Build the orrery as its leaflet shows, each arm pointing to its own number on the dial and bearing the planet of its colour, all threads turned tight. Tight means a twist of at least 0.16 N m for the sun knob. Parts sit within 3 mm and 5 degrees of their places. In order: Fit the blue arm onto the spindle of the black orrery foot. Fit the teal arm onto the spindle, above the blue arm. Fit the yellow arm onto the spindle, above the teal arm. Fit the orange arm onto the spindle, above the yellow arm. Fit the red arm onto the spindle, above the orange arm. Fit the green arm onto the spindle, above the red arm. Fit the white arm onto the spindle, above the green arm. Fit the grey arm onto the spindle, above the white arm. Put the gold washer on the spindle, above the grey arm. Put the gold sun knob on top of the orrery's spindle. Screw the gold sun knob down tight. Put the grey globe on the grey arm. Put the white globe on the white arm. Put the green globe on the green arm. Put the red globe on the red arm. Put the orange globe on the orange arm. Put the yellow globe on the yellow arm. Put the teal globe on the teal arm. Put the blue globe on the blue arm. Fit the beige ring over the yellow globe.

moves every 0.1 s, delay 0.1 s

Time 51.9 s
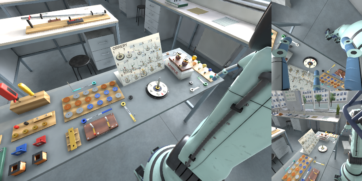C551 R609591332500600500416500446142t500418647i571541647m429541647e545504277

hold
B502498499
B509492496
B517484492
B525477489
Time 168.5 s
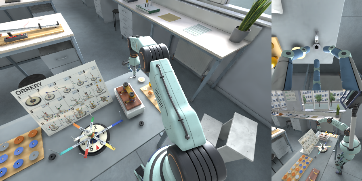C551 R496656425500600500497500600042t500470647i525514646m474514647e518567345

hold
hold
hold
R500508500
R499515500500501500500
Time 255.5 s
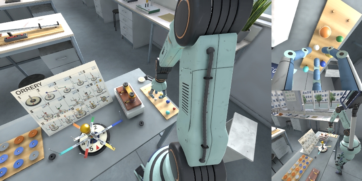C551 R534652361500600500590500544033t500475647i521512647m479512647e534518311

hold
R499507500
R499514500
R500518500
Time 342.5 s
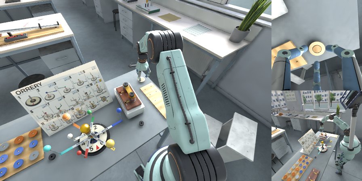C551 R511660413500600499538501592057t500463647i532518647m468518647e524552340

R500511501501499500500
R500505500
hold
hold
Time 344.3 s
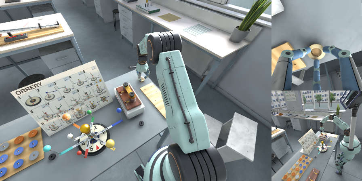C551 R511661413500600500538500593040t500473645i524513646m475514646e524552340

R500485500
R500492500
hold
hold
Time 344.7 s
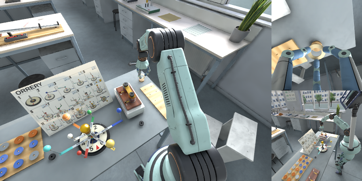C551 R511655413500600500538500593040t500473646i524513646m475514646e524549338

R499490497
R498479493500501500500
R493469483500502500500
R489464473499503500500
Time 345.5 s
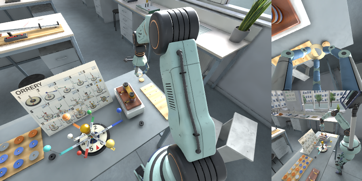C551 R504633395500600501543499590040t500473646i524513646m475514646e522526318

R480474452499503500500
R480476451499502500500
R480478450498502500500
R479480450
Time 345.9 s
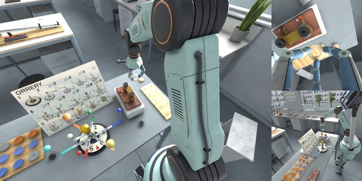C551 R495622374500600501547499588040t500473646i524513646m475514646e523514301

R479483450
R479484448
R478486447499500501500
R478489447499499501500
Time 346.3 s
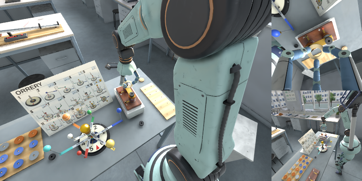C551 R487615354500600500547500588040t500473646i524513646m475514646e524509288

R478493447499497500500
R478498448499496500500
R478504448499496501500
R479512449499496501500
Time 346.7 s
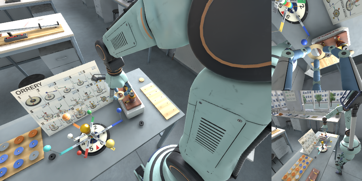C551 R477612331500600501544500590040t500473646i524513646m475514646e529505276

R482523457499495501500
R486530469499496500500
R491529483
R496523493499499501500
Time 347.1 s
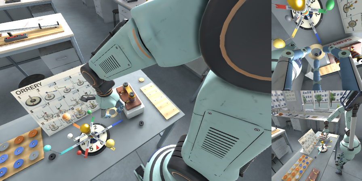C551 R469622312500600500538499592040t500473646i524513646m475514646e526505275

R500512498
hold
R500500500
hold
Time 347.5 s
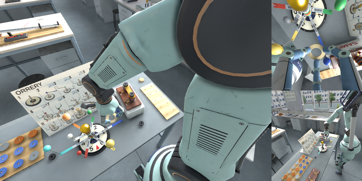C551 R469626311499600500538500593040t500473646i524513646m475514646e524506276

hold
R501500501
R502500503
R502500503
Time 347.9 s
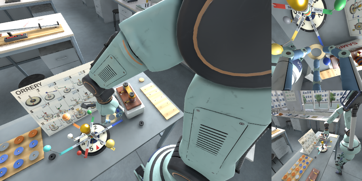C551 R469626311499600500538501593040t500473646i524513646m475514646e524506276

R502501503
R502501503
R502500502
R502500502
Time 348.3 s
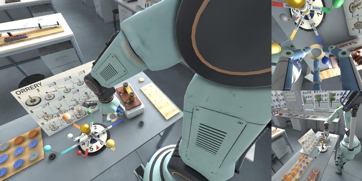C551 R470627313499600500538501593040t500473646i524513646m475514646e524506276

hold
R501500501
hold
hold
hold
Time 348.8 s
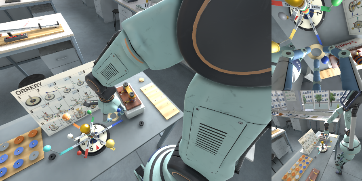C551 R471627313499600500538501593040t500473646i524513646m475514646e525506276

hold
R500500501
hold
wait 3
R501500500
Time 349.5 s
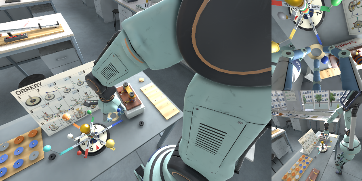C551 R471627313499600500538501593040t500473646i524513646m475514646e525506277

R501500501
hold
hold
hold
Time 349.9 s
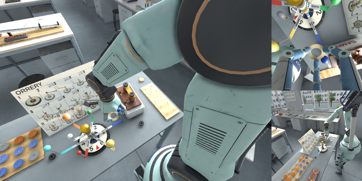C551 R471627314499600500538501593040t500473646i524513646m475514646e525506277

R495499494
R491496488
R494489485
R499482482500501500500
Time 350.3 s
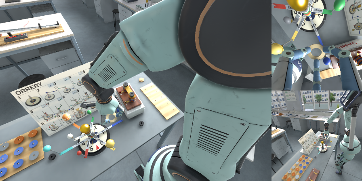C551 R469625310499600500538500593040t500473646i524513646m475514646e525506276

R503479469
R504479455
R504485448
R504493449
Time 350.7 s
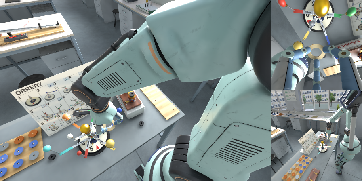C551 R469616295499600501539500592040t500473646i524513646m475514646e534503269

R503502464
R501509478499499500500
R500508490
hold
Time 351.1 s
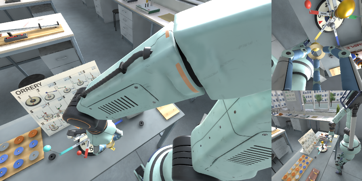C551 R471618281499600501538500593040t500473646i524513646m475514646e540503267

hold
R502509500499500500500t500504499i493497498
R502518500t500502499i495498498m505498498
R501518500t500501500i496498499m504498499
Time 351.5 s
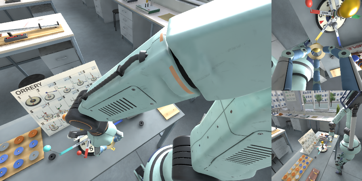C551 R471621281499600500538501593040t500473646i524513646m475514646e538503268

R500513500i497499499m503499499
R500510500t500500499m502500500
R501507500i498500500
R500504500t500499500i499500500m501500500
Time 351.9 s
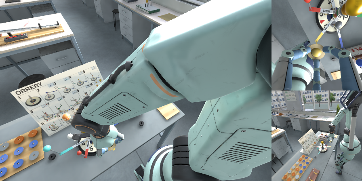C551 R471626281500600500538501593040t500472645i524513646m475514646e534503269

hold
hold
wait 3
Rt500498500i502501500m499501500
Rt500494501i505503501m496503501
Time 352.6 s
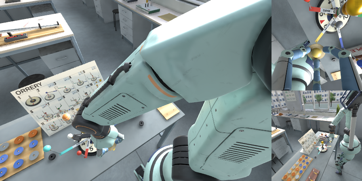C551 R471627281499600500538501593040t500472646i524513646m475514646e533503269

Rt500492501i507504501m494504501
Ri506504501m494503501
hold
R500498500
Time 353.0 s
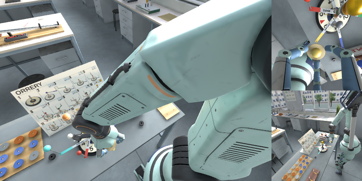C551 R471627281499600500538501593054t500464646i530517647m470517647e533503269

R500491500
R501483500t500494500i505503500m495503500
R503480503500502500500t500488500i510506500m490506500
R506481509500504500500
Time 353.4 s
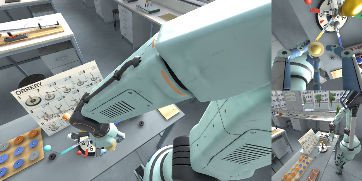C551 R471622281499600500538501592061t500461647i533519647m467519647e536503268

R511481519500508500500
R518481528500513500500
R524481535500517499500
R528480540500520499500
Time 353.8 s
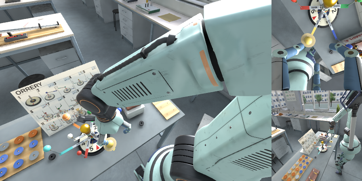C551 R478613290499600499552502585078t500452647i541524647m459523647e545503264

R528480542501521499500
R527482541501520498500
R526484539501518498500
R523486535501516499500
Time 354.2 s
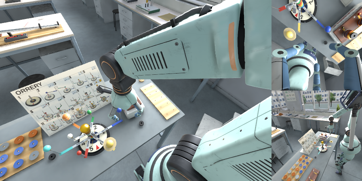C551 R491604310499600499577501564079t500452647i541524647m459523647e548503256

R518490527501512499500
R512494518501508499500
R506497509501504499500
hold
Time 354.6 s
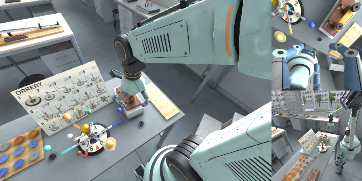C551 R496601318499600499585501553079t500452647i541524647m459523647e545503255

hold
hold
R494505491500497500500t500502500i498499500m502499500
R486510481500493500500t500503500i496498500m504498500
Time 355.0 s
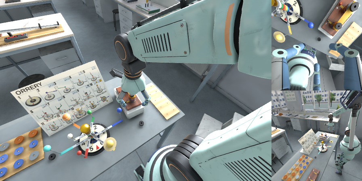C551 R496601318500600500585500553079t500452647i541524647m459523647e545503255

R478516469500488500500t500502500i498499500m502499500
R472521459500484500500t500503499i496498499m504498499
R469524454500482500500t500502500
R468524453499481501500t500503500i496498500m504498500
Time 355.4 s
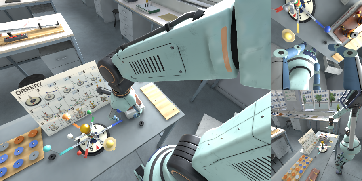C551 R484610301501600501570499571070t500456646i537522646m463521646e547503261

R469523454499481501500t500500501i501500501m499501501
R472521458499484501500
R478517466498487501500
R486511478498492501500
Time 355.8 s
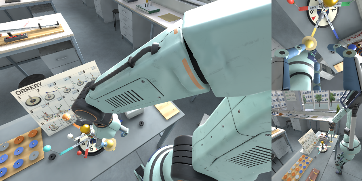C551 R473618284501600501552499585070t500456647i537521647m463522647e542503266

R493506489499496501500
hold
hold
hold
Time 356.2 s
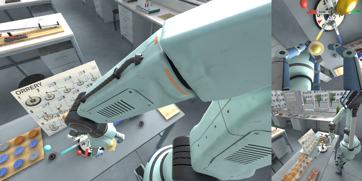C551 R471621280500600500547500588071t500456647i537521647m462522647e537503268

R501509499
R501519498
R500521499
R500518500
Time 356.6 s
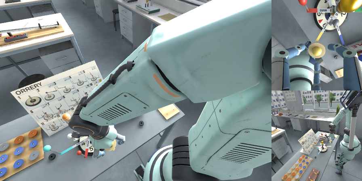C551 R471627280500600500548500588071t500456647i537521647m462522647e533503269

R501510501
R501503502
R502500503
R502500503
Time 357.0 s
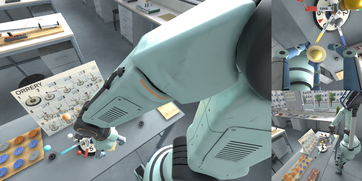C551 R471630280500600500548500588071t500456647i537521647m462522647e530504270

R501500503
R501500502
hold
hold
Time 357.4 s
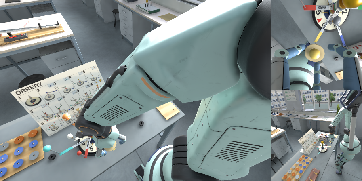C551 R472630281500600500548500588071t500456647i537521647m462522647e531504270

hold
R500500501
hold
R501500501
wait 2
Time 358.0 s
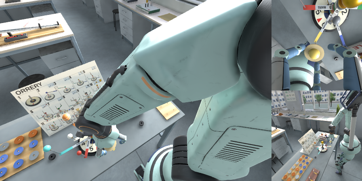C551 R472630282500600500548500588071t500456647i537521647m462522647e531504269

hold
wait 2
R500500501
hold
hold
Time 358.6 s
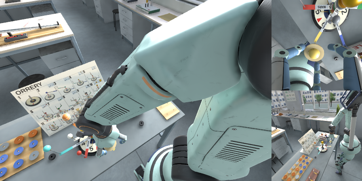C551 R472630282500600500548500588071t500456647i537521647m462522647e531504270

hold
hold
R501500501
hold
hold
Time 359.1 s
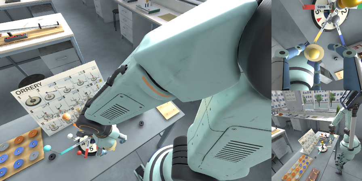C551 R472630282500600500548500588071t500456647i537521647m462522647e531504270

hold
hold
R498500498
R497500495
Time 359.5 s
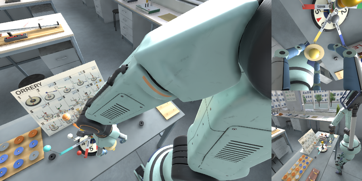C551 R472630282500600500548500588071t500456647i537521647m462522647e531504270

R497500494
R497498494
R499489497
R500480499
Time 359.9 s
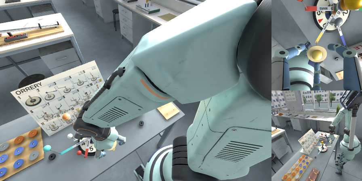C551 R471629280500600500548500588071t500456647i537521647m462522647e531504269

R500478500
R500480500
R500488500
hold
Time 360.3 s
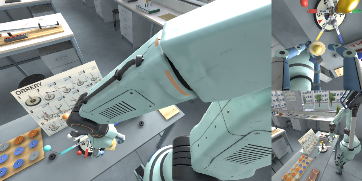C551 R471620280500600500547500588071t500456647i537521647m462522647e539503267

hold
hold
R506496509500504500500t500496500i504503500m496502500
R513491520500509500500
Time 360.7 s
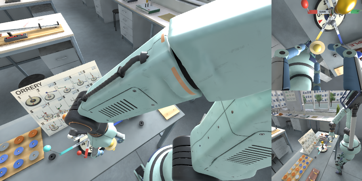C551 R471619280500600500548500588071t500456647i537521647m462522647e539503267

R521485532500515500500
R527480541500520499500
R531478546500522499500
R532478548501523499500
